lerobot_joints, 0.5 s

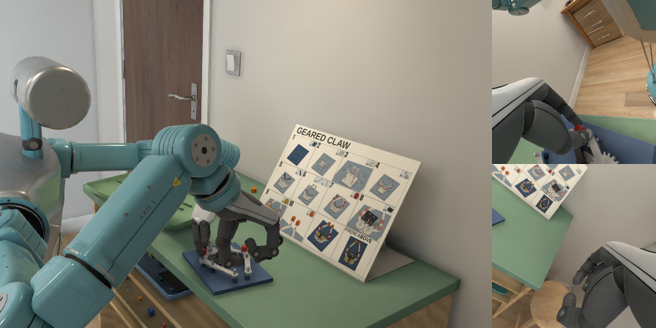R joints 139 83 -81 113 95 -90 23, 490 -392 208, 0 0 -100, 99 15 0, 8, tips 18 30 107, 18 63 108, 6 43 74. L joints 103 14 -72 85 109 -81 -47, 503 -38 59, 0 0 -100, 45 89 0, 2, tips 16 -35 124, 16 -59 126, 6 -45 65. Torso joints 109. Base. Camera 272 -1008 574, 30 90 -30, 95 -30 5
{"right_j1.pos": 139.4, "right_j2.pos": 83.3, "right_j3.pos": -80.7, "right_j4.pos": 113.5, "right_j5.pos": 94.6, "right_j6.pos": -89.8, "right_j7.pos": 23.4, "right_grip.pos": 8, "right_thumb_x.pos": 17.7, "right_thumb_y.pos": 30.4, "right_thumb_z.pos": 106.6, "right_index_x.pos": 17.7, "right_index_y.pos": 63.3, "right_index_z.pos": 108.0, "right_middle_x.pos": 6.4, "right_middle_y.pos": 43.2, "right_middle_z.pos": 73.7, "left_j1.pos": 103.3, "left_j2.pos": 14.2, "left_j3.pos": -71.8, "left_j4.pos": 84.5, "left_j5.pos": 109.4, "left_j6.pos": -80.5, "left_j7.pos": -47.1, "left_grip.pos": 2, "left_thumb_x.pos": 16.2, "left_thumb_y.pos": -34.9, "left_thumb_z.pos": 123.9, "left_index_x.pos": 15.8, "left_index_y.pos": -58.9, "left_index_z.pos": 125.5, "left_middle_x.pos": 6.5, "left_middle_y.pos": -44.6, "left_middle_z.pos": 64.6, "t1.pos": 109.5, "forward.pos": 0.0, "left.pos": 0.0, "turn_left.pos": 0.0}

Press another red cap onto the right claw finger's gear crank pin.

{"right_j1.pos": 139.4, "right_j2.pos": 83.3, "right_j3.pos": -80.7, "right_j4.pos": 113.5, "right_j5.pos": 94.5, "right_j6.pos": -89.8, "right_j7.pos": 23.4, "right_grip.pos": 8, "right_thumb_x.pos": 17.7, "right_thumb_y.pos": 29.7, "right_thumb_z.pos": 106.7, "right_index_x.pos": 17.7, "right_index_y.pos": 63.2, "right_index_z.pos": 107.9, "right_middle_x.pos": 6.4, "right_middle_y.pos": 43.3, "right_middle_z.pos": 73.9, "left_j1.pos": 102.4, "left_j2.pos": 14.3, "left_j3.pos": -72.1, "left_j4.pos": 84.7, "left_j5.pos": 108.7, "left_j6.pos": -80.0, "left_j7.pos": -47.5, "left_grip.pos": 0, "left_thumb_x.pos": 16.8, "left_thumb_y.pos": -39.6, "left_thumb_z.pos": 122.6, "left_index_x.pos": 16.4, "left_index_y.pos": -54.1, "left_index_z.pos": 124.2, "left_middle_x.pos": 6.7, "left_middle_y.pos": -44.7, "left_middle_z.pos": 64.9, "t1.pos": 109.4, "forward.pos": 0.0, "left.pos": 0.1, "turn_left.pos": 0.0}
